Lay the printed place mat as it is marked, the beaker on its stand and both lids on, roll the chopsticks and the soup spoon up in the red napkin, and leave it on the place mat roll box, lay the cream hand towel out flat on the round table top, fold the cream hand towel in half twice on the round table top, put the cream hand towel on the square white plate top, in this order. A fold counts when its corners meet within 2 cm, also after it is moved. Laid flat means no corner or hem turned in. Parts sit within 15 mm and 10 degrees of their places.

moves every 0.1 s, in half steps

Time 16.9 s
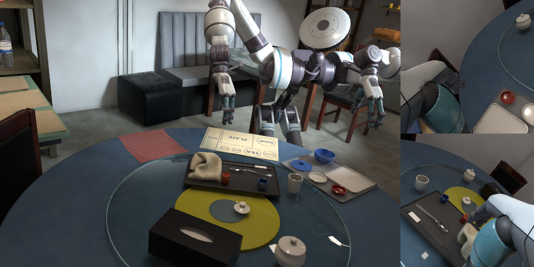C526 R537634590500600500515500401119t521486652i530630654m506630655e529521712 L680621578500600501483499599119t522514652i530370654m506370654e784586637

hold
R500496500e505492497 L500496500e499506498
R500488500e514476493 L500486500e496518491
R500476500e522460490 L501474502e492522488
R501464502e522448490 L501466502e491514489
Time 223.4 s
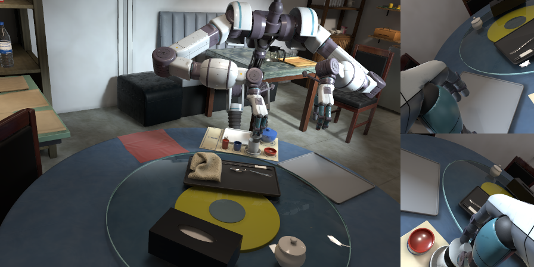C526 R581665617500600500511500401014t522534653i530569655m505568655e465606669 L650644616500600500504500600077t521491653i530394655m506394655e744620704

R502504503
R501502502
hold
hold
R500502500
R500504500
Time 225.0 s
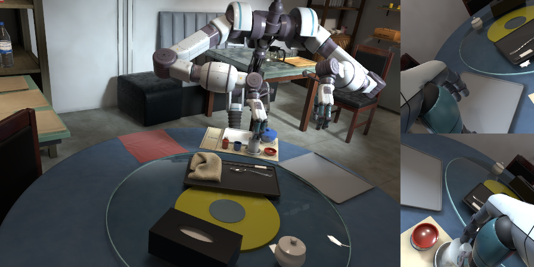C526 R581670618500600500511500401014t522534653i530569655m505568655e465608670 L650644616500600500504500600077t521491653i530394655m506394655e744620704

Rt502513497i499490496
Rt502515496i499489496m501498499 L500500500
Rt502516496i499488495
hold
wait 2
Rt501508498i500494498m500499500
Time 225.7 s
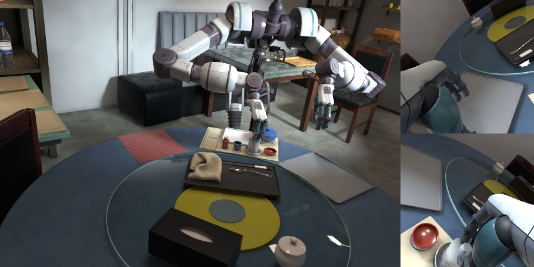C526 R581670618500600500511500401013t522534653i530569654m506568655e465608670 L650644616500600500504500600077t521491653i530394655m506394655e744620704

Rt500499500i500500501m500499500
Ri500501500m500501500
hold
Rt500499500i500501499m500502500
Rm500502501
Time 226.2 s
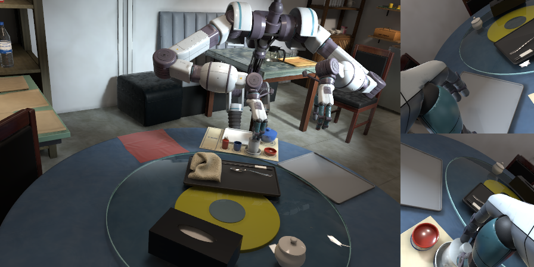C526 R581671618500600500511500401017t522532654i530571654m506569654e465608670 L650644616500600500504500600077t521491653i530394655m506394655e744620704

Rt500495500i500505500m500507501
R500502500t500493500i500514500m500511500
Rt500492500i500516500m500518500
Rt500492499i500514500m500516499
Rt500496500m500511500
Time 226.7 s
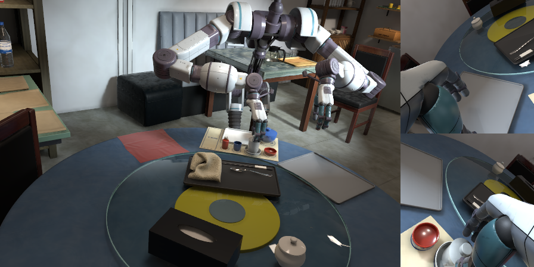C526 R581671618500600500511500401046t522522653i530589654m506588654e465608670 L650644616500600500504500600077t521491653i530394655m506394655e744620704

Rm500504500
Rt500501500
Rt500503500
Rt500503500
Rt500503500
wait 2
R500494500
R500486500
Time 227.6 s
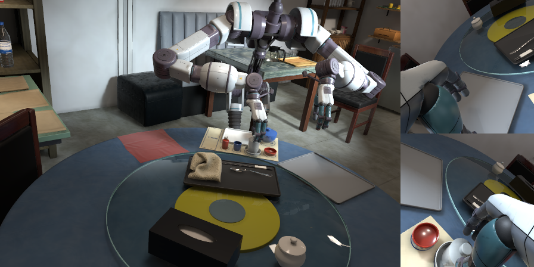C526 R581671618500600500511500401045t522525653i530590654m506591654e465608670 L650644616500600500504500600077t521491653i530394655m506394655e744620704

R500472500
R499462498
R498460489
R498468475500502500500e503482486
R495480453500506500500e510486482
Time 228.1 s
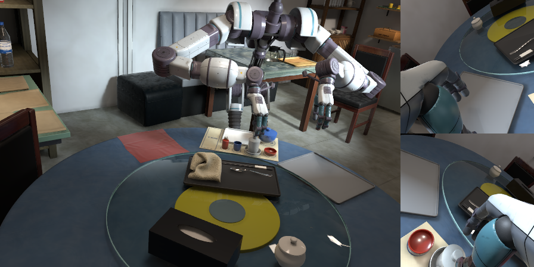C526 R581662616500600500510500401045t522525653i530590654m506590654e465605668 L650644616500600500504500600077t521491653i530394655m506394655e744620704

R495492434500510500500e513492480
R492500422500510500500e520498480
R491502417500510500500e520500480
R491502417500510500500e522502479
R493502416497512499500e524502477
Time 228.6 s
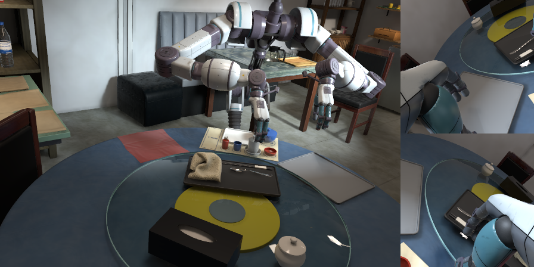C526 R579661597500600501502501400045t522525653i530590654m506590654e469604663 L650644616500600500504500600077t521491653i530394655m506394655e744620704

R492502414497512499500e525502476
R492502414498510501500e527502475
R490502418498510501500e527502475
R491500424497510499500e526502478
R494502444499508498500e520502482
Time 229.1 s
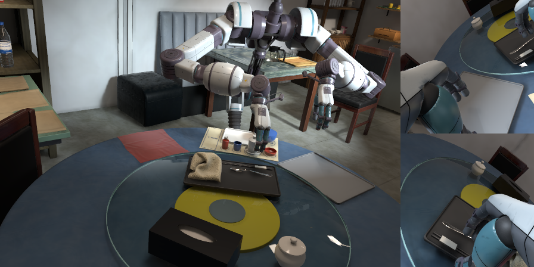C526 R577662576500600500492500400045t522525653i530590654m506590654e476604657 L650644616500600500504500600077t521491653i530394655m506394655e744620704

R498502463
R498502482498502501500
hold
hold
hold
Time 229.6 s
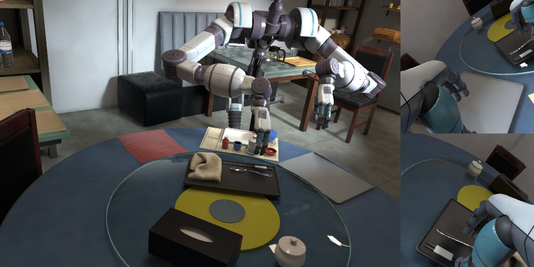C526 R576662571500600500490500400045t522525653i530591654m506590654e478604655 L650644616500600500504500600077t521491653i530394655m506394655e744620704

hold
hold
Rt499496501i499506502m500495498
Rt499485502i497518502m501479485
Rt500473501i494530500m502466461
Rt501471499i493529497m502473450
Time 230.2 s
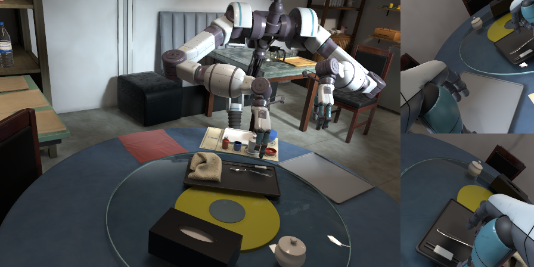C526 R576662571500600500490500400063t521504655i525616656m507560625e478604655 L650644616500600500504500600077t521491653i530394655m506394655e744620704

Rt500476496i495519496m502487459
Rt500487497i498509497m501497482
Ri499503499m500499493
Rm500500496
hold
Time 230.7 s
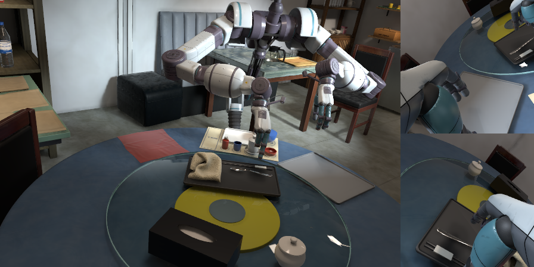C526 R576662571500600500490500400085t522486652i522630653m508554594e478604655 L650644616500600500504500600077t521491653i530394655m506394655e744620704

Rt500506502i500498501
R500502500t500510501i500495501
Rt500512501i500493502
R500506500t500511500i500491501
R500508500t500510500i500490501
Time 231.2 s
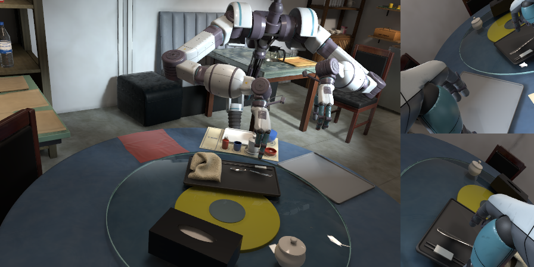C526 R576663571500600500490500400065t522501653i522619655m508554593e478605655 L650644616500600500504500600077t521491653i530394655m506394655e744620704

R500510500t500511500i500490500
R500510500t500510499i500490500
R500512500t500510493i500490499
R500512500t502511486i500490494
R500510500t502509484i501490488
